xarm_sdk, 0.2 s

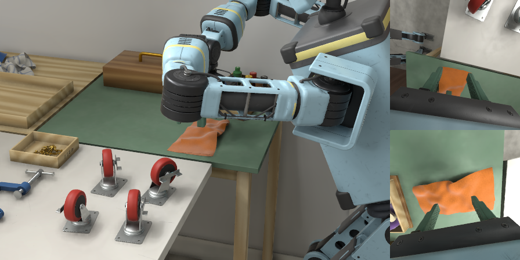R 454 -11 927, 0 0 -100, -11 99 0, 76. L 433 146 988, 0 0 -100, 99 11 0, 58. Base. Camera -161 1634 1748, 33 -84 -44, -93 -37 1
right.set_servo_cartesian([454.4, -11.2, 926.9, -179.9, -0.3, -173.8])
right.set_gripper_position(586)
left.set_servo_cartesian([433.5, 146.2, 988.1, 179.8, 0.1, 96.3])
left.set_gripper_position(445)
base.move(0.0, 0.0, 0.0)

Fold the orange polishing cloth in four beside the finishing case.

right.set_servo_cartesian([456.0, -12.9, 907.1, -179.9, -0.2, -174.3])
left.set_servo_cartesian([433.6, 146.1, 987.9, 179.7, 0.0, 96.3])
